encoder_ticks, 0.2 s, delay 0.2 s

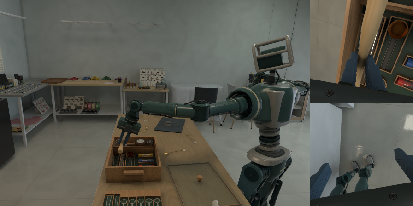R joints 100 89 -82 120 -82 92 -136, 372 -376 1164, 21 11 -97, -18 -97 -15, 110. L joints 65 93 -66 55 -96 71 -68, 320 801 1090, 19 30 -93, -48 -80 -35, 14. Torso joints 501. Base. Camera -632 1269 1577, 79 -55 -25, -57 -82 2
3186,3060,1114,3417,1119,3091,502,110,2790,3107,1300,2677,955,2854,1279,14,501,0,0,2048

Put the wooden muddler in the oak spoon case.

3186,3060,1114,3417,1118,3091,502,110,2810,3048,1336,2487,939,2848,1147,0,501,0,0,2048
